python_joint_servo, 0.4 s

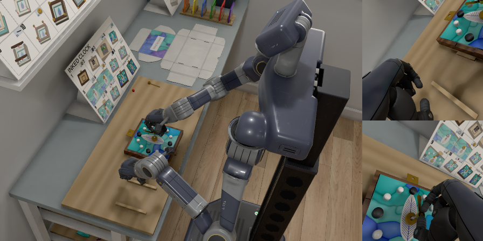R joints 8 39 -70 99 0 -107 80, 445 -8 95, 0 0 -100, 94 -34 0, 2, tips 17 34 106, 19 57 109, 7 45 63, -10 43 57, -22 42 52. L joints 84 40 -90 113 44 -71 -4, 436 224 93, 0 0 -100, -90 43 0, 11, tips 17 -29 107, 18 -65 108, 6 -44 74, -10 -40 66, -21 -39 60. Torso joints 607. Base. Camera 95 982 1330, 16 -65 -74, -95 -30 6
right.servo_j([0.132, 0.680, -1.230, 1.722, -0.004, -1.861, 1.401])
right.gripper.move(0.002)
right.move_thumb(0.017, 0.034, 0.106)
right.move_index(0.019, 0.057, 0.109)
right.move_middle(0.007, 0.045, 0.063)
right.move_ring(-0.010, 0.043, 0.057)
right.move_little(-0.022, 0.042, 0.052)
left.servo_j([1.458, 0.691, -1.573, 1.976, 0.767, -1.233, -0.063])
left.gripper.move(0.011)
left.move_thumb(0.017, -0.029, 0.107)
left.move_index(0.018, -0.065, 0.108)
left.move_middle(0.006, -0.044, 0.074)
left.move_ring(-0.010, -0.040, 0.066)
left.move_little(-0.021, -0.039, 0.060)
torso.move(0.607)
base.move(0.000, 0.000, 0.000)

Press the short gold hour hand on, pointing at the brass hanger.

right.servo_j([0.077, 0.677, -1.194, 1.678, -0.025, -1.908, 1.484])
right.gripper.move(0.000)
right.move_thumb(0.019, 0.046, 0.099)
right.move_index(0.021, 0.043, 0.100)
right.move_middle(0.007, 0.045, 0.064)
left.gripper.move(0.010)
left.move_little(-0.021, -0.040, 0.060)
